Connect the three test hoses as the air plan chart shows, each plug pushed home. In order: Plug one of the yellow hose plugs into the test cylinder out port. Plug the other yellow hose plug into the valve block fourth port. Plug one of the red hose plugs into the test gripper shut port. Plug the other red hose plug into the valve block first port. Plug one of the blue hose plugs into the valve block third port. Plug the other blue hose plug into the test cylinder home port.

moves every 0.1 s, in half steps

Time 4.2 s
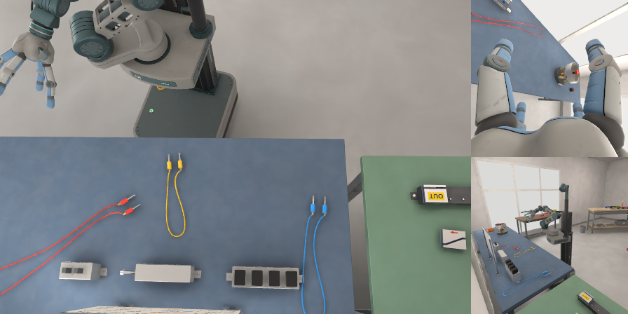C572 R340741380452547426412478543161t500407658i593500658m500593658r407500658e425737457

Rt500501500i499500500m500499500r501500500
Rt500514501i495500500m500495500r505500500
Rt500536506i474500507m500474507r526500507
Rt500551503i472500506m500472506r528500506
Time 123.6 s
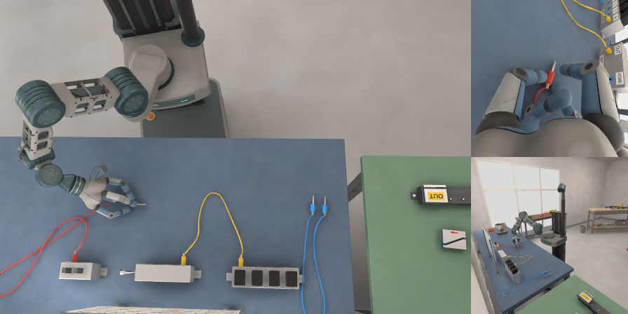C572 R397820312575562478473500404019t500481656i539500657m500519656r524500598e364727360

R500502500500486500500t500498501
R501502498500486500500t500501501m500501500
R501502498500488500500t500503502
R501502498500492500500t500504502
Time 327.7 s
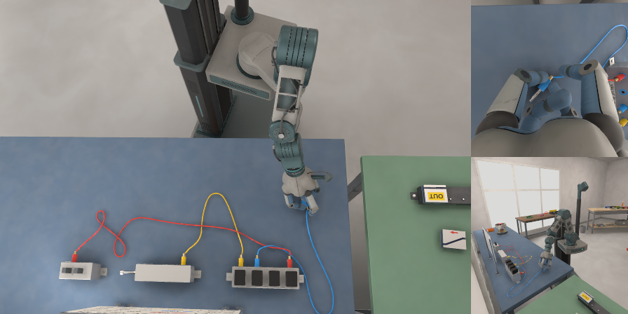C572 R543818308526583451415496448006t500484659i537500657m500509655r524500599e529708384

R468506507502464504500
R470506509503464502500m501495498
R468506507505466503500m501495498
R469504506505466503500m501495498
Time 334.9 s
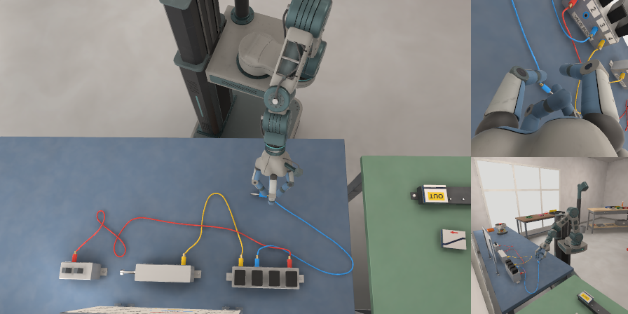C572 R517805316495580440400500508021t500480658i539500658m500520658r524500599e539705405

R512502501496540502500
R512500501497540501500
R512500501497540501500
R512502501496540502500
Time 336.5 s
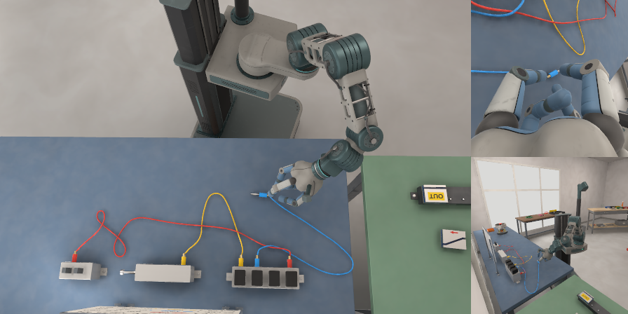C572 R524806316434573481472499596021t500480658i539500658m500520658r524500599e563721384

R509502497498538503500
R508502496499538504500
R505506496499536504500
R497518498499526502500
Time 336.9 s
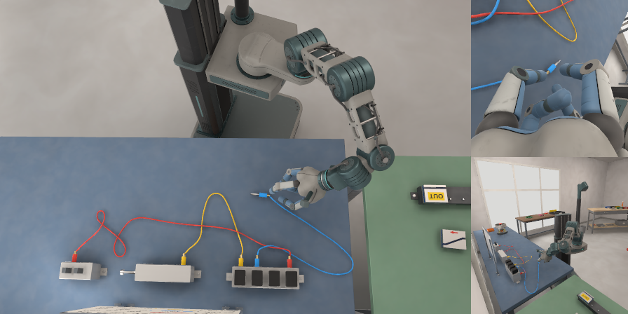C572 R526807316430571499498500600021t500480658i539500658m500520658r524500599e567730373

R490528500499516502500
R490520500
R496508499
hold
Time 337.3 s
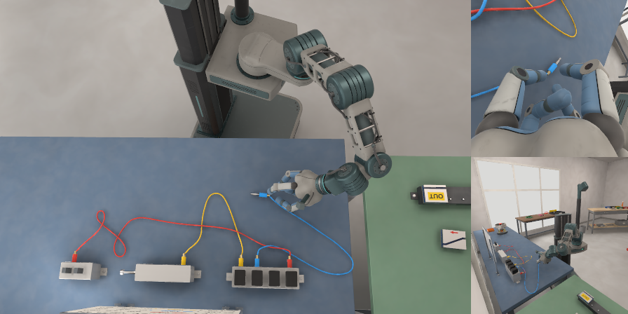C572 R524810316430571502503500600021t500480658i539500658m500520658r524500599e567733369

hold
hold
R483508500501506506500
R464518500502512511500
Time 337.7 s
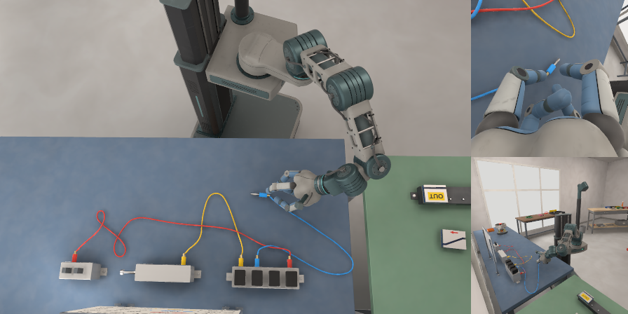C572 R523811316429570503504500600021t500480658i539500658m500520658r524500599e567734368

R456524497501516513500
R458524498501514513500
R471522500502510508500
R484522502
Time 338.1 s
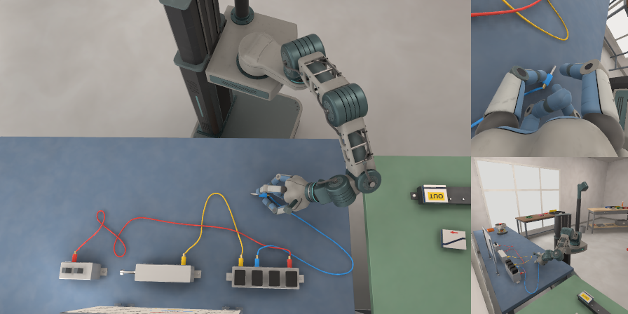C572 R514816316424564511515500599021t500480658i539500658m500520658r524500599e564741360

R494522501499500502500
R499520502
R500514500500500500500
hold
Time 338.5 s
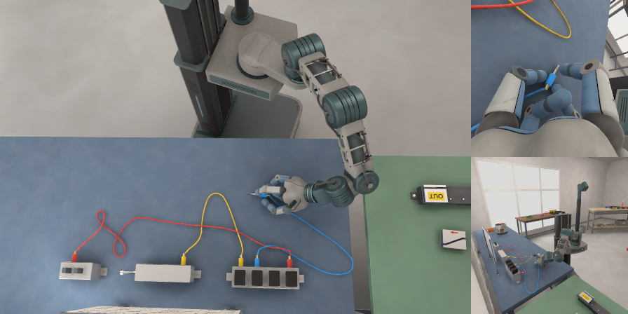C572 R514819316423563511515500599021t500480658i539500658m500520657r524500599e565744360

Rt500501500m500501500
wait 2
Rt500507501i498500500m500493499
hold
Rt500507501
Rt500507500
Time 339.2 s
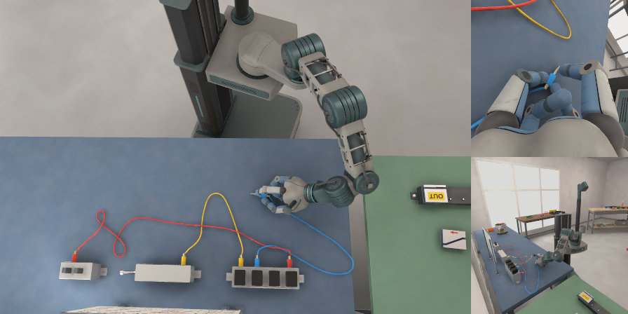C572 R514819316423563511514501599011t500485659i537500657m500515657r524500599e565744360

Rt500510498m500498499
Rt500511495m500496499
Rt500510494
Rt500502496
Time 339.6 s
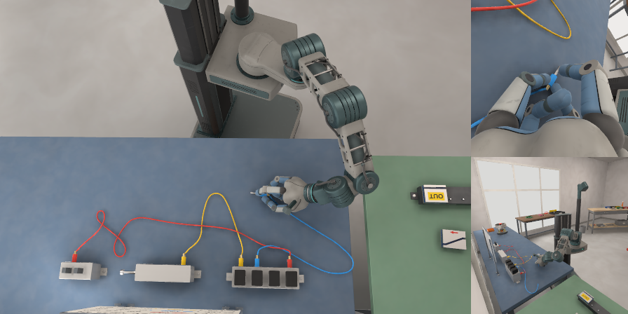C572 R514819316423563511514501599008t500490658i537500657m500517658r524500599e565744360

Rt500497498
Rt500496498
Rt500499498
Rt500502499
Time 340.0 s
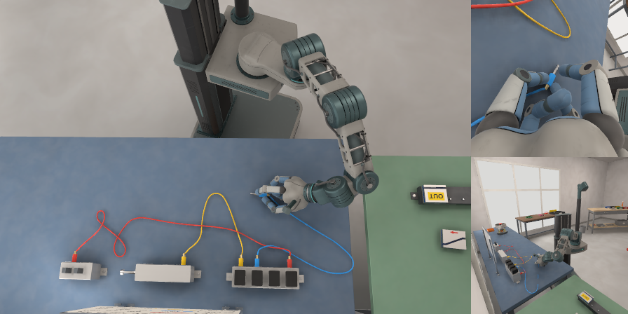C572 R514819317423563511515500599010t500486656i537500657m500515657r524500599e564744360

Rt500502500
R499502497m500498499
R499500497t500502500
Rt500502500
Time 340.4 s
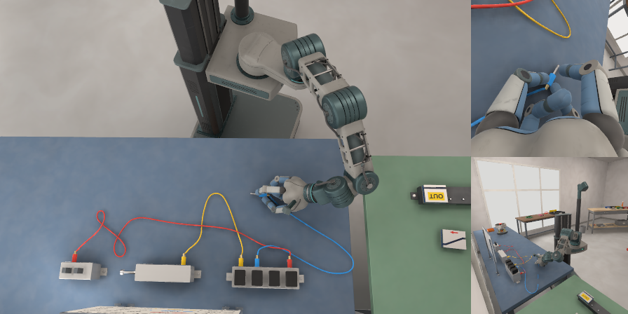C572 R514819316423563511515500599010t500486657i537500657m500515658r524500599e564744359

R501498498
Rt500502500
R500498500
R500496500t500502500
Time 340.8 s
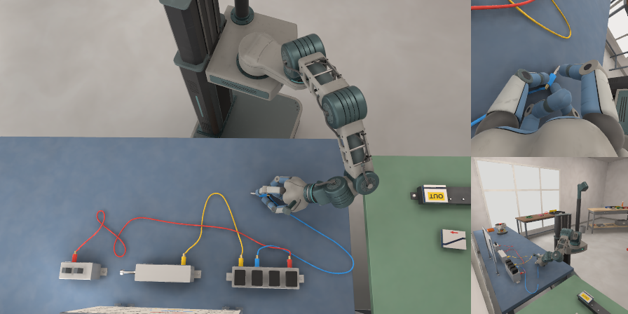C572 R514819316424563511515500599009t500487658i537500657m500515658r524500599e564743360

R500496500
R500496500
R500494500
R500486500
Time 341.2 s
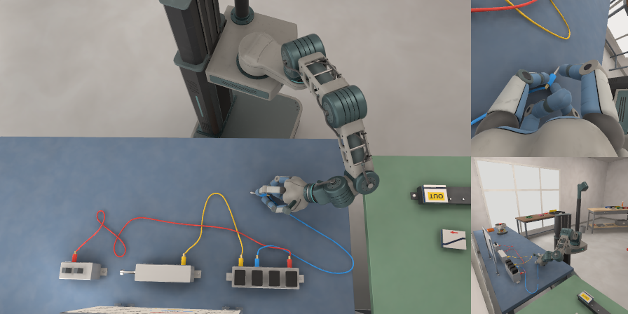C572 R514818316424563511514500599009t500487658i537500657m500515658r524500599e564743360

R500478500
R499466502
R500460500
R500472500
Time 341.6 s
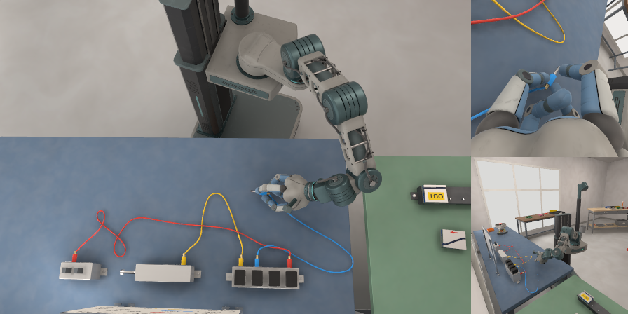C572 R514811316424564511514500599009t500487658i537500657m500515658r524500599e564739361

hold
hold
hold
R483498496500492500500
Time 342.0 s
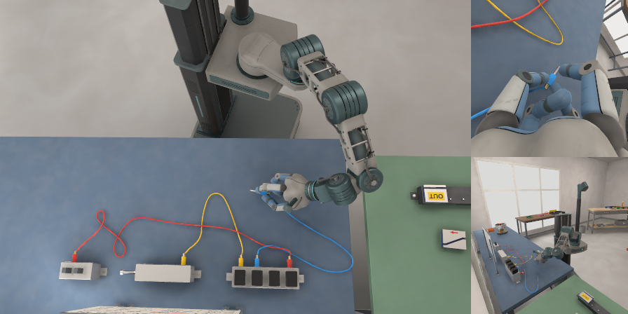C572 R514810316423563511514500599009t500487658i537500657m500515658r524500599e564739361

R464498492500480500500
R446496490500470500500
R437498486500464500500
R431498484498462499500
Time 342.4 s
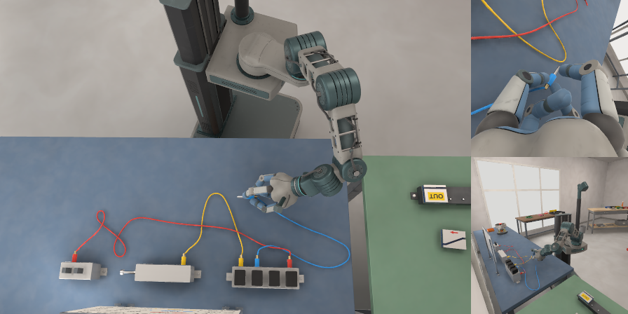C572 R502810313423563494492499600009t500487658i537500657m500515658r524500599e558732367

R428498485498460499500
R428496485500460500500
R429496483500460500500
R429498483498460499500
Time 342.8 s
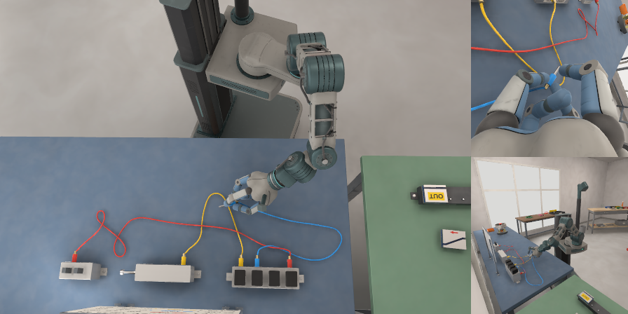C572 R487809309428563473464499593009t500487658i537500657m500515658r524500599e548723374

R428498485498460499500
R425496485498460499500
R426496484498460499500
R426498484498460499500
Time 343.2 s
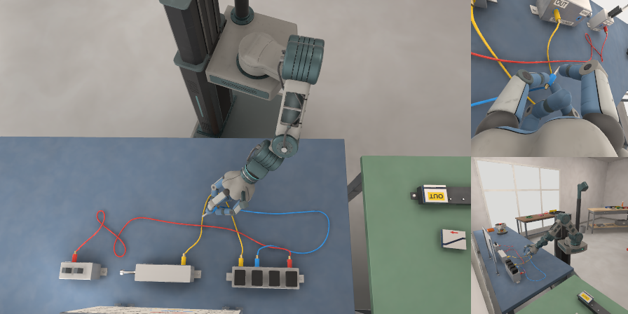C572 R473809305437563455442500582009t500487658i537500657m500515658r524500599e535717379

R425498483500458500500
R425496483500458500500
R425494483498460499500
R425496483498460499500
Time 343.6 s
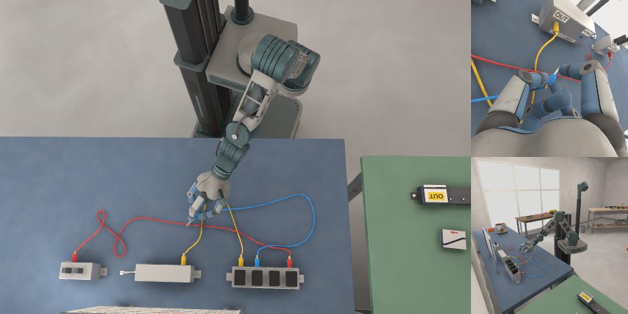C572 R456808301454563438419500559009t500487658i537500657m500515658r524500599e518714381

R423496482498460499500
R423496482498458499500
R423496482498458499500
R423496482498458499500
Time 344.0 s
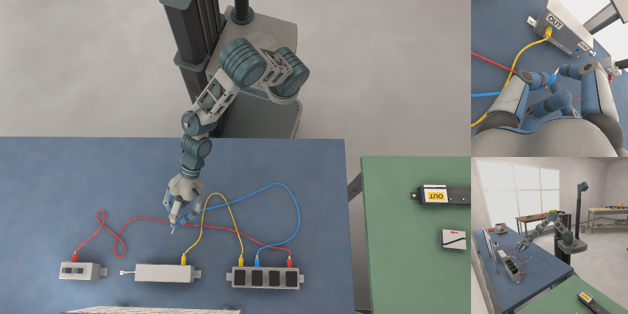C572 R443808297471563428407500537009t500487658i537500657m500515658r524500599e497717380

R423496482498458499500
R423496482500458500500
R424498480500460500500
R428504471498462499500
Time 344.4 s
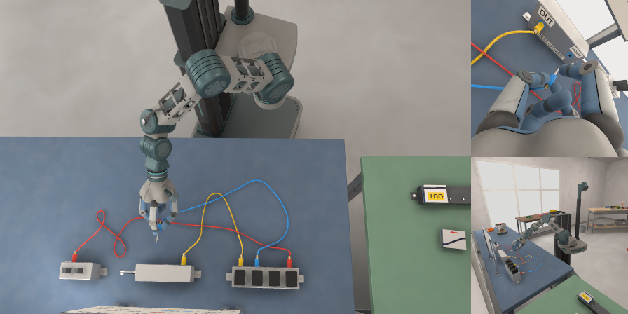C572 R428807293493564423400500509009t500487658i537500657m500515658r524500599e475725378

R436512459498466499500
R459518453500478500500
R483520454500490500500
R499512470
